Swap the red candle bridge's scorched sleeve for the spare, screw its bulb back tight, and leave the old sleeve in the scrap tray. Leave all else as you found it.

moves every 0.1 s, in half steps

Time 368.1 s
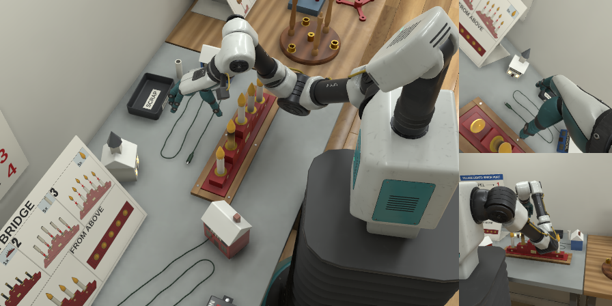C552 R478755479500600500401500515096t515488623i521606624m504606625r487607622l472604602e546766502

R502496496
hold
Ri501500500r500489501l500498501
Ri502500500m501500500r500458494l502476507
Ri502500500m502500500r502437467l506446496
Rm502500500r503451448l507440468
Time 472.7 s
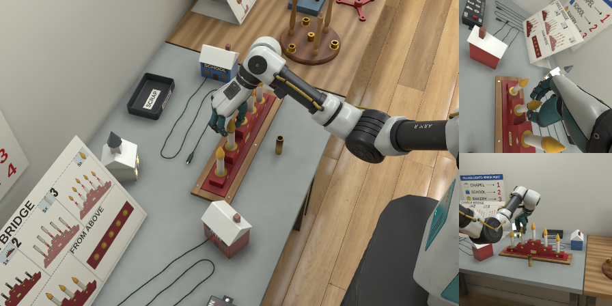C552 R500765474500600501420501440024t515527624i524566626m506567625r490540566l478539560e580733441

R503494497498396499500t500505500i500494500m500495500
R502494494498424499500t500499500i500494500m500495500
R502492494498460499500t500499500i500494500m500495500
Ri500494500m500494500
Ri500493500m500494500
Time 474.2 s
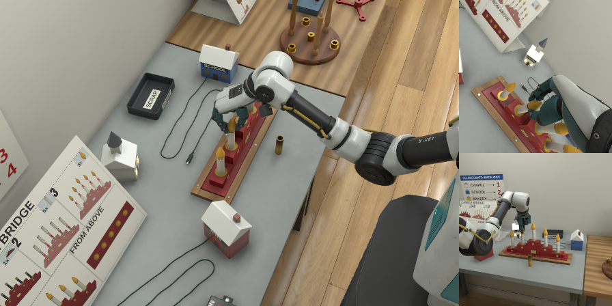C552 R500765474500600500401500516014t514529624i524556626m506558625r490540560l479540554e585741431

R501496498500628500500t503513496r500501497l500501498
R502496496500628500500
R502496496501628498500r500501498l500501498
R502496496503630497500
R500496496502628496500
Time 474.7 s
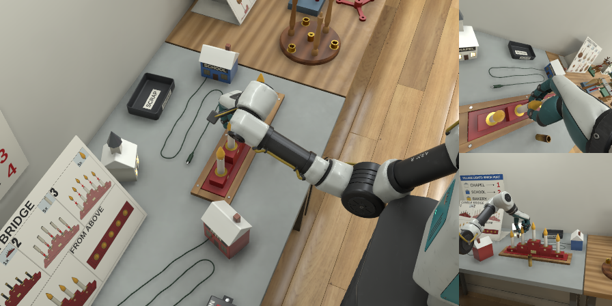C552 R500765474499600499465500594013t515529624i524557626m506558625r490541556l478542551e575742411

R500496496501628498500r499502499
R500496496501626498500
R502496496501624498500
R502494494501614498500t502510498i499494498m500494498
R500494494501578498500t501504499i499498499m500498499
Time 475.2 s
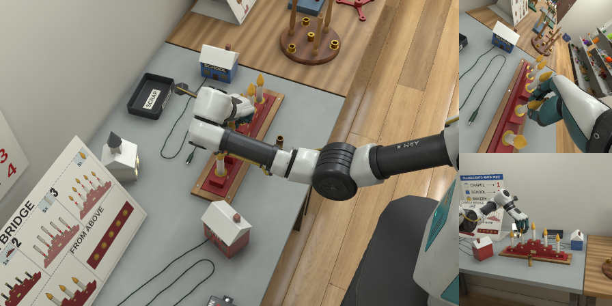C552 R500765474499600501559500581014t514529624i524557626m507558626r490543556l478542551e557727413

R500494496499536497500t500499500i500501500m500501500r500499500
Rt500497500i500503500m500503500
Rt500495500i500504500m500504500
Rt501493500i499511499m500510499r500499502l500500502
Rt501498500i499510499r500499506l501498505
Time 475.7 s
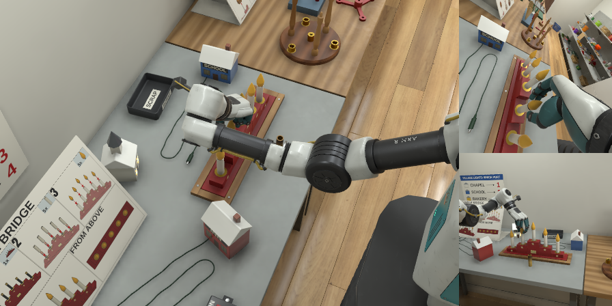C552 R500765474500600500566500575029t515522624i524565625m507567625r490541557l478542552e553723415

Rt501501500m500505500r500499505l500499503
Ri500502500l501498505
Rm500499500r500500502
R502496496500482500500t500501500r500500502
R502498496500444500500r500500502l500500502
